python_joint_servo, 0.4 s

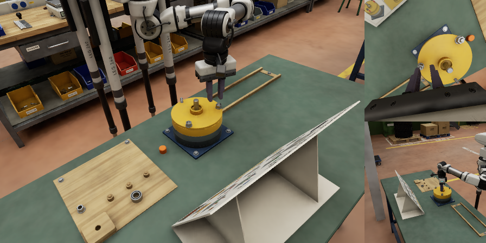R joints -52 96 79 118 79 97 137, 656 -53 149, 0 0 -100, -40 -92 0, 24. Torso joints 651. Base. Camera 1119 -533 591, -63 46 -63, 64 76 -8
arm.servo_j([-0.914, 1.678, 1.377, 2.061, 1.378, 1.688, 2.382])
arm.gripper.move(0.024)
torso.move(0.651)
base.move(0.000, 0.000, 0.000)

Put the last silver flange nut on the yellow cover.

arm.servo_j([-0.649, 1.741, 1.429, 2.000, 1.359, 1.620, 1.902])
arm.gripper.move(0.028)
